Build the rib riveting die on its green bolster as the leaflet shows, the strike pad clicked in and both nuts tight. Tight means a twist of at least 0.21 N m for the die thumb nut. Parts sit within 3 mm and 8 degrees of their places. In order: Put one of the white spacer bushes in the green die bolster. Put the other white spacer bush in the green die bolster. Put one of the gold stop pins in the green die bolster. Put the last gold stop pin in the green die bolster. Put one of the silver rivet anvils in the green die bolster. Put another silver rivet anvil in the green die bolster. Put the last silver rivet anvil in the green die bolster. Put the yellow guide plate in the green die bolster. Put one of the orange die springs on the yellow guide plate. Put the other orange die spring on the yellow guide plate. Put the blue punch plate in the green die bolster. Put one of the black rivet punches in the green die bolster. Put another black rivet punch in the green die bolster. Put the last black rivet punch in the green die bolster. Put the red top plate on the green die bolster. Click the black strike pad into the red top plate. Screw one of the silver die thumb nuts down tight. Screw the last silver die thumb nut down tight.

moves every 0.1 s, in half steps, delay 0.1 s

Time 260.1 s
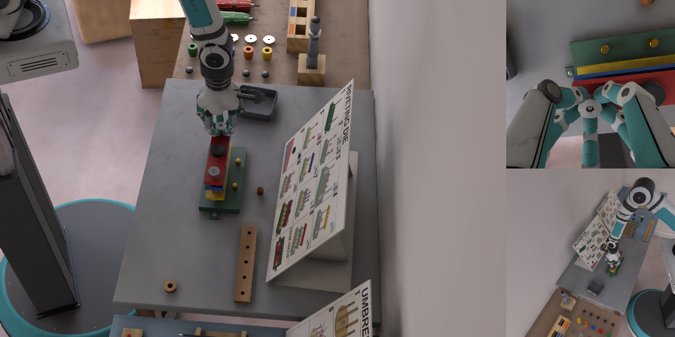C552 R477805522500600500403500475020t500481646i518495646m510514646r489514647l482494646e443646524

R498496501500518500500t500499500i501500500m501500500r500501500l499500500
Rm500501500
Rt500500499i500500499m500500499r500500499
Rt500499499i500500499m500501499r499500499l500499499
Rt500496499i503499499m501503499r498502499l497498499
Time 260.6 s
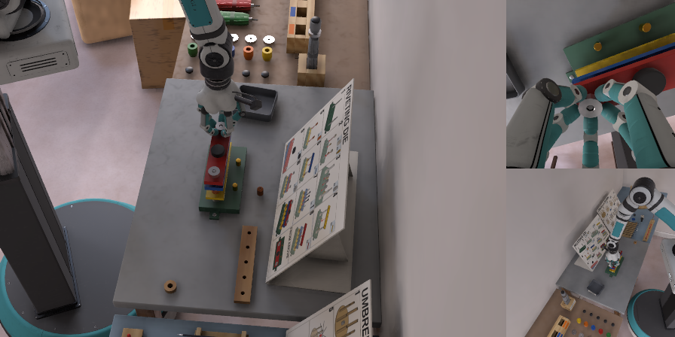C552 R478804522500600500401500483024t500479646i520494647m512516647r488516647l480494647e443646524

Rt500496500i504499499m502504499r497503499l496498499
Rt500498500m501503500r498503500l497499500
Rt500500501m502502501r498503501l498499501
Rt500500501i501499501m501502501
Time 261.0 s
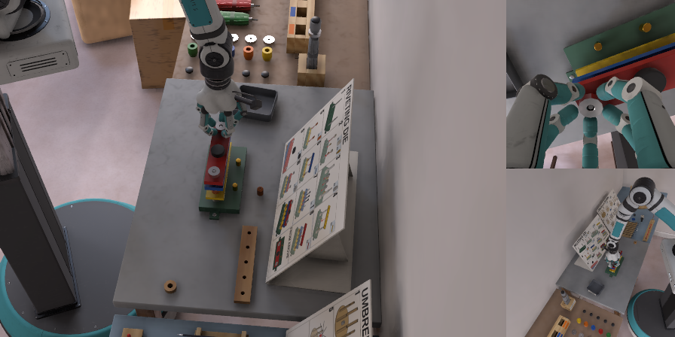C552 R478804522500600500402500483032t500476646i524493646m514519646r486519646l477493646e443646524

Rt500499501i500499501
hold
Rr500501500
hold
R499498498500486500500
R499498498500448500500
